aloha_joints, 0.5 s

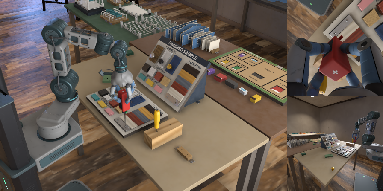R joints -27 82 -8 120 0 67 -42, 374 -157 217, 2 -2 -100, 98 -21 2, 35, tips 0 -27 156, 27 0 156, 0 27 157, -27 0 156. Torso joints 575. Base. Camera -488 -1103 1137, 59 56 -58, 68 -73 -1
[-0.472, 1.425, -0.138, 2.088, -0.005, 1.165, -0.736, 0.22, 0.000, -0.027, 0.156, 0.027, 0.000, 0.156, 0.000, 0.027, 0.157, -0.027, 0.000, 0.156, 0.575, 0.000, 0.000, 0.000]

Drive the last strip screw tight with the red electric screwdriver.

[-0.470, 1.430, -0.140, 2.095, -0.007, 1.160, -0.743, 0.13, 0.000, -0.006, 0.145, -0.005, 0.000, 0.138, 0.000, -0.007, 0.137, 0.006, 0.000, 0.137, 0.575, 0.000, 0.000, 0.000]
